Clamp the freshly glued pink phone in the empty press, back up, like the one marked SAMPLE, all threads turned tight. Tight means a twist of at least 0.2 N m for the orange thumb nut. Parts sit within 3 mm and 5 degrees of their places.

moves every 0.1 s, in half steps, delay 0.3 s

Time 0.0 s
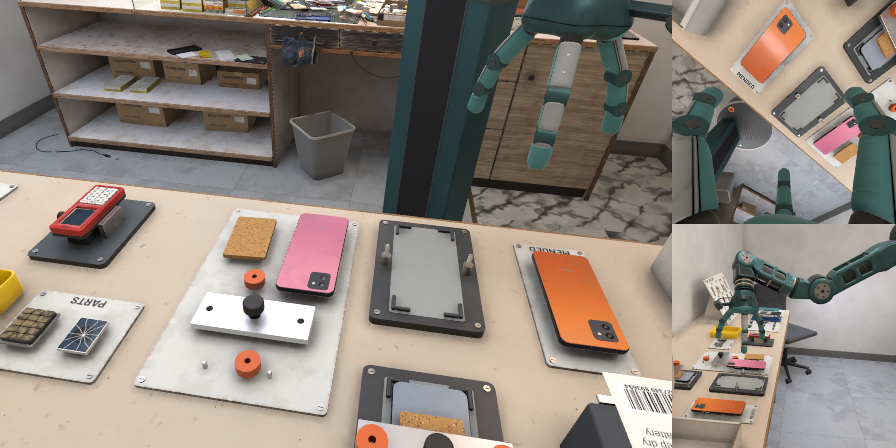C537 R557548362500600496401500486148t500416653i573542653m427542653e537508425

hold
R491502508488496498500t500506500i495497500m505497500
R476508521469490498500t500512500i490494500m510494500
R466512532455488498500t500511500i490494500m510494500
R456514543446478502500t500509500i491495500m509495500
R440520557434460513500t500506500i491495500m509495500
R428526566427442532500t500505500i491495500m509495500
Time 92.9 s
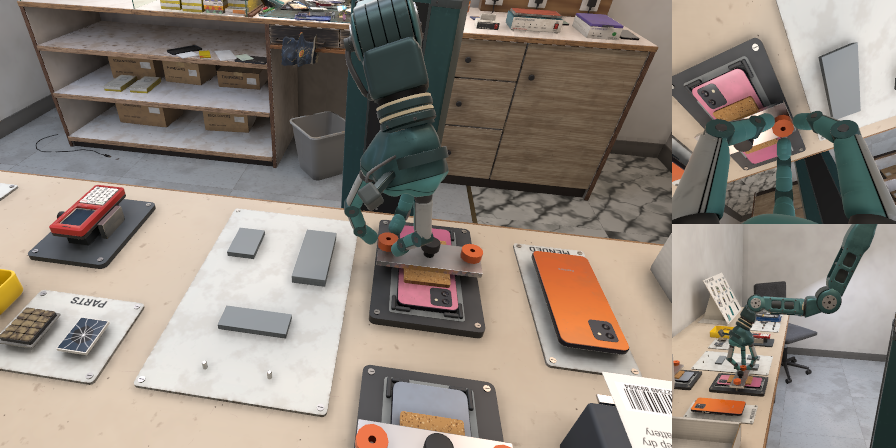C537 R520588362493600507434490574030t500477651i520512651m479512651e518520436

R500498498500374500500t500499501i501501501
R500500500500376500500t500498501m499500500
R500500500502376500500t500498501
R500500502502374500500t500498501
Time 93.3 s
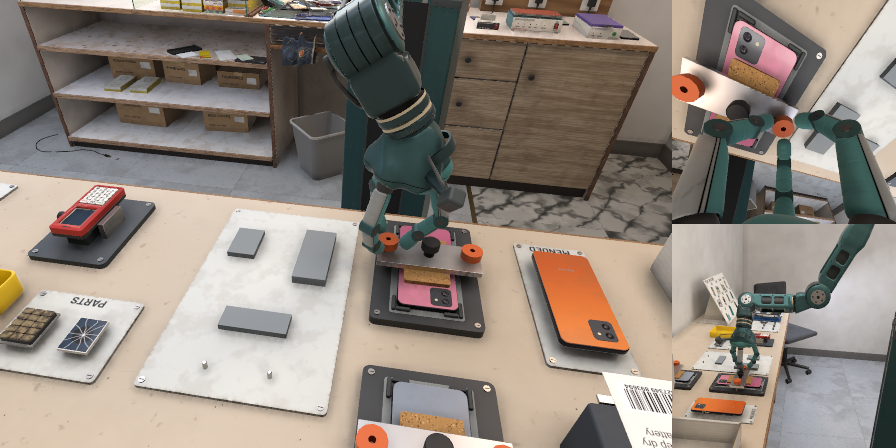C537 R520588362491600499401491496031t500477651i521512652m479512652e516515426

R500498500502374500500i501500500
R500500500502376500500
R500498500500376500500
R500500500500376500500m499500501
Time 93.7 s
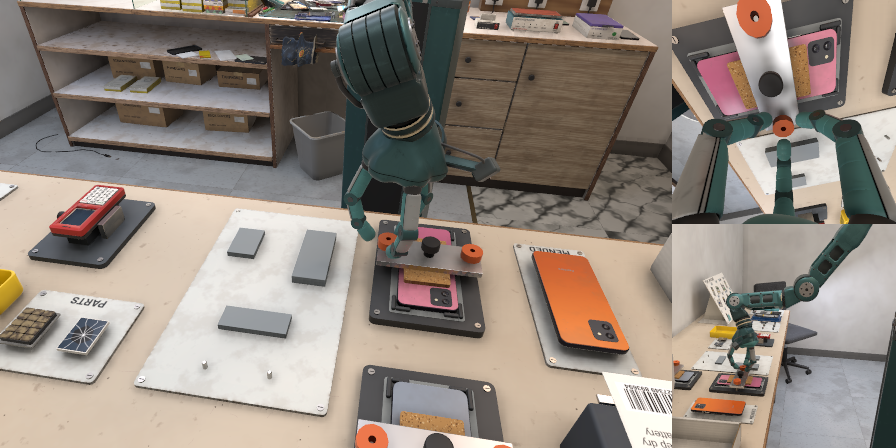C537 R520588362494600493440491421034t500475652i522512652m478513652e517509415

R500500500500376500500
R500500500500376500500
R500500500500376502500
R500500500500374502500
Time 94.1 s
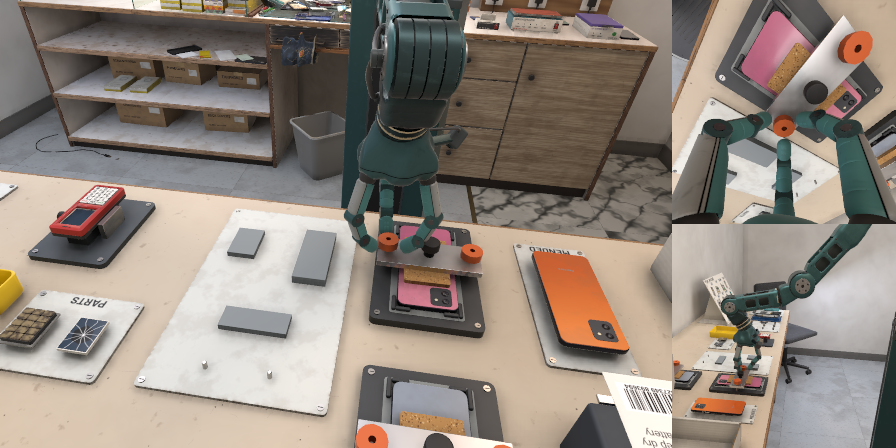C537 R520588361502600491522491403035t500474653i522513652m477513653e521507412

R500498500500374502500
R500500500500376502500
R500500500500376500500
R500500500502376500500
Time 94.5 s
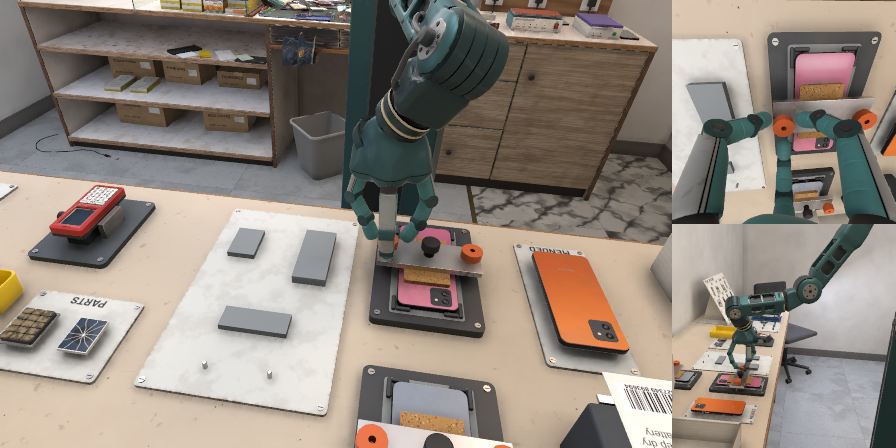C537 R520588361508600497593491465035t500474653i522513652m477513653e525512420

R500500500500376500500
R500500502500376500500
R500500502498378500500
R500500500498382500500
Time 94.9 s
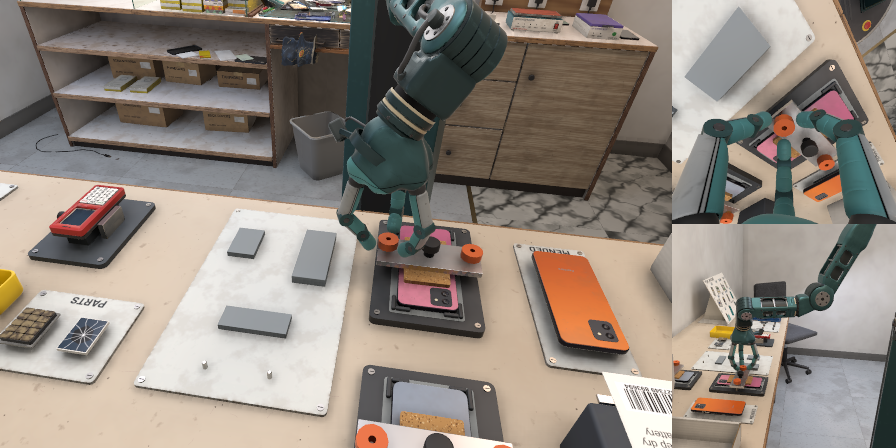C537 R520588361508600504591491540035t500474653i522513652m477513653e524518431

R498500500498398500500
R498500498498422502500
R498500498498450502500
R500502500500476500500
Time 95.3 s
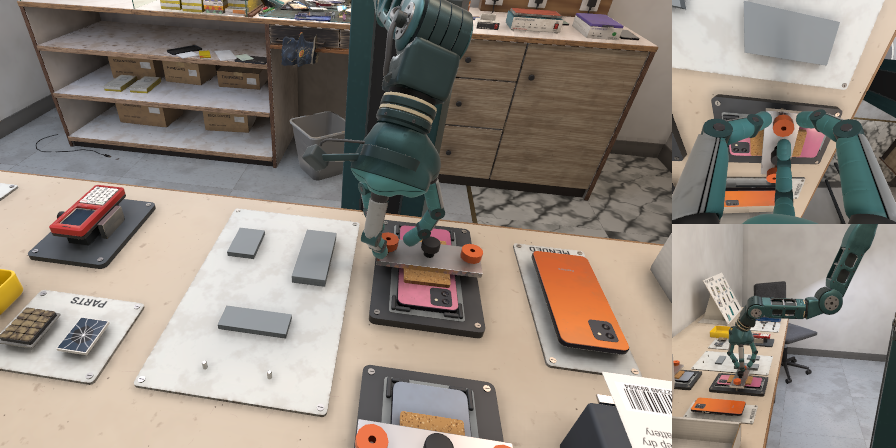C537 R520588362503600509534491594035t500474653i522513652m477513653e522521439

hold
hold
hold
hold
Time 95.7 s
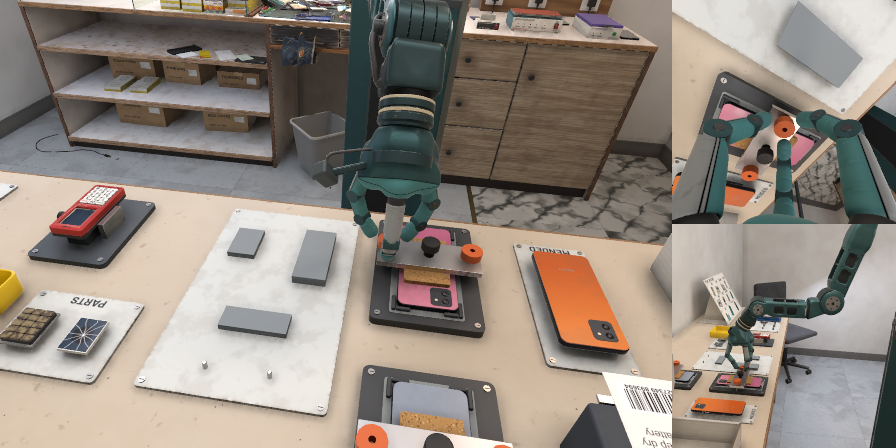C537 R520588361501600508512492599035t500474653i522513652m477513653e521521439

hold
R500500502
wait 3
R498502500t500503500i498499500m503498500
R498506500500502500500t500505500i496498500m505497500
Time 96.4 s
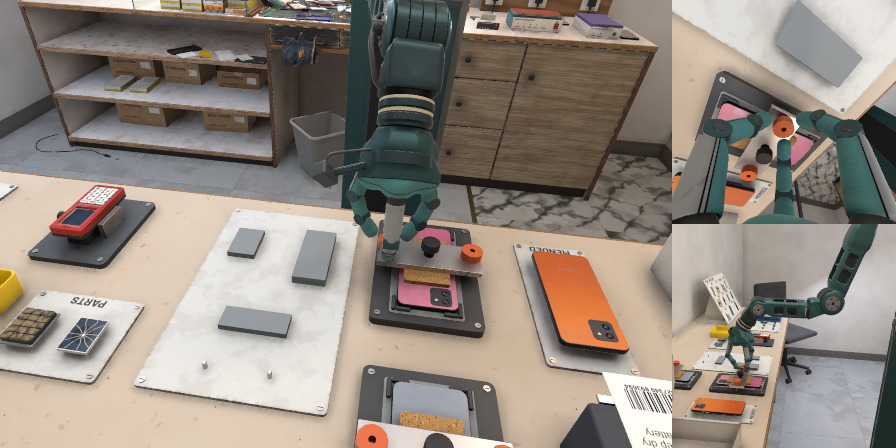C537 R520588362501600508512492599035t500474653i522513652m477513653e521521440

R500506500500508500500t500505500m505497500
R500502500500518500500t500505500i496498500m505497499
R500500500500538500500t500503500i496498500m501499499
R500500500500560500500t500500499i496498500
R498500502502588500500t500502499i499500500m502499499
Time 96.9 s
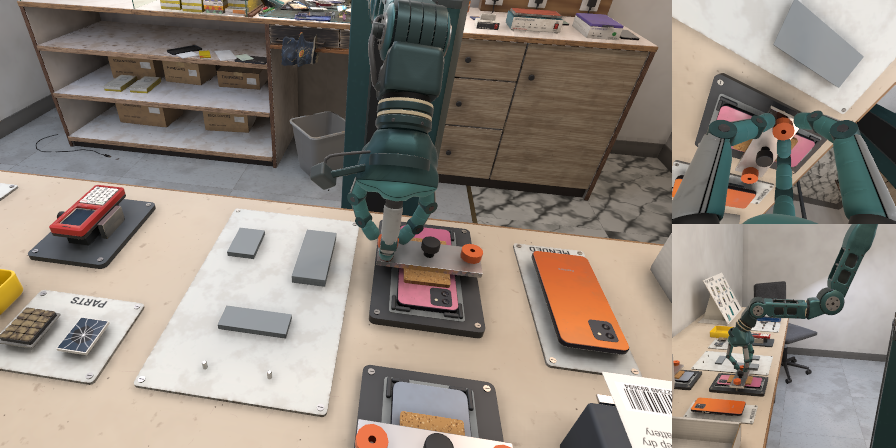C537 R520589362501600508518491598025t500479653i518511652m482511653e521521439

R498500502502608500500t500512495i487493493m515492493
R500500500500620500500t500523489i476486484m527484484
R500500500500622502500t500529483i468482475m535480474
R500498500500622502500
